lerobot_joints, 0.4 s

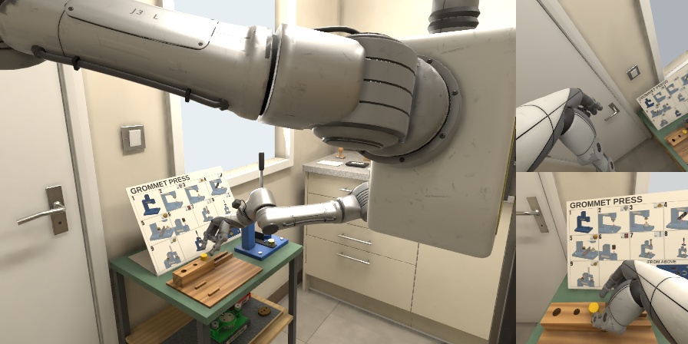R joints 27 25 -50 91 8 -44 91, 677 -38 860, 14 60 -79, 98 -22 0, 17, tips 15 27 134, 16 75 135, 7 47 80, -11 44 71. L joints 89 64 -37 110 80 -108 61, 617 237 1448, 0 0 -100, -100 0 0, 104, tips 9 10 133, 25 -112 135, 6 -113 135, -11 -113 131. Torso joints 830. Camera -46 585 1342, 62 -75 -24, -77 -63 -1
{"right_j1.pos": 27.3, "right_j2.pos": 25.0, "right_j3.pos": -49.8, "right_j4.pos": 90.7, "right_j5.pos": 7.9, "right_j6.pos": -44.4, "right_j7.pos": 90.6, "right_grip.pos": 17, "right_thumb_x.pos": 14.8, "right_thumb_y.pos": 27.3, "right_thumb_z.pos": 133.8, "right_index_x.pos": 16.5, "right_index_y.pos": 74.9, "right_index_z.pos": 135.2, "right_middle_x.pos": 7.2, "right_middle_y.pos": 46.8, "right_middle_z.pos": 80.2, "right_ring_x.pos": -10.7, "right_ring_y.pos": 43.9, "right_ring_z.pos": 70.8, "left_j1.pos": 88.6, "left_j2.pos": 63.8, "left_j3.pos": -36.9, "left_j4.pos": 110.3, "left_j5.pos": 80.3, "left_j6.pos": -107.7, "left_j7.pos": 60.6, "left_grip.pos": 100, "left_thumb_x.pos": 8.8, "left_thumb_y.pos": 9.9, "left_thumb_z.pos": 133.1, "left_index_x.pos": 24.9, "left_index_y.pos": -112.5, "left_index_z.pos": 134.8, "left_middle_x.pos": 6.5, "left_middle_y.pos": -112.5, "left_middle_z.pos": 135.3, "left_ring_x.pos": -11.4, "left_ring_y.pos": -113.3, "left_ring_z.pos": 131.3, "t1.pos": 830.0}

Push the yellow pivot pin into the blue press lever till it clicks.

{"right_j1.pos": 27.1, "right_j2.pos": 22.4, "right_j3.pos": -49.9, "right_j4.pos": 87.0, "right_j5.pos": 6.1, "right_j6.pos": -42.5, "right_j7.pos": 90.6, "right_grip.pos": 17, "right_thumb_x.pos": 14.6, "right_thumb_y.pos": 27.3, "right_thumb_z.pos": 133.8, "right_index_x.pos": 16.4, "right_index_y.pos": 74.9, "right_index_z.pos": 135.1, "right_middle_x.pos": 7.1, "right_middle_y.pos": 47.0, "right_middle_z.pos": 79.6, "right_ring_x.pos": -10.7, "right_ring_y.pos": 44.0, "right_ring_z.pos": 70.3, "left_j1.pos": 88.6, "left_j2.pos": 63.8, "left_j3.pos": -36.9, "left_j4.pos": 110.3, "left_j5.pos": 80.3, "left_j6.pos": -107.7, "left_j7.pos": 60.6, "left_grip.pos": 100, "left_thumb_x.pos": 8.8, "left_thumb_y.pos": 9.9, "left_thumb_z.pos": 133.1, "left_index_x.pos": 24.9, "left_index_y.pos": -112.5, "left_index_z.pos": 134.8, "left_middle_x.pos": 6.5, "left_middle_y.pos": -112.5, "left_middle_z.pos": 135.3, "left_ring_x.pos": -11.4, "left_ring_y.pos": -113.3, "left_ring_z.pos": 131.3, "t1.pos": 830.0}
